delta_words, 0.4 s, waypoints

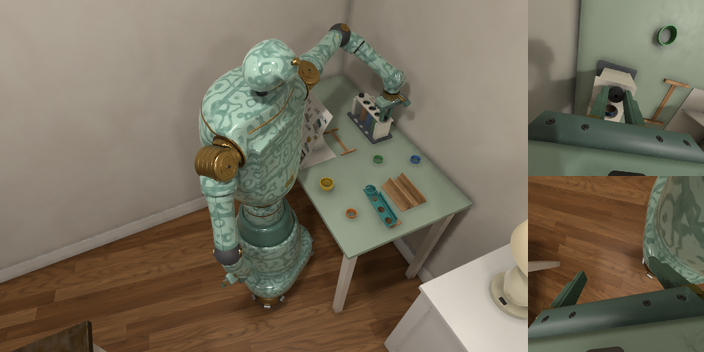R -261 1476 637, -36 91 19, 72 15 68, 110. L 471 1064 1201, 0 100 0, -92 0 -40, 26. Base. Camera 1956, -6 77 64, 100 8 0

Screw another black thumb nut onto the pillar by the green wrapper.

R right 0 L down 1 cw 50 close 9 B500500500
